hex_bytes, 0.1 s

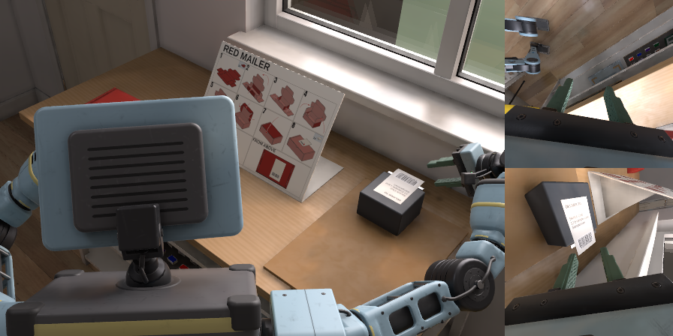R 436 865 1018, -59 58 56, -42 -81 40, 39. L -286 886 908, 10 100 0, -1 0 100, 54. Base. Camera 1009, 0 64 77, 100 0 0

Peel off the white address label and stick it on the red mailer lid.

7FB7E98127C37FF801A4B800800800800800800825800800800
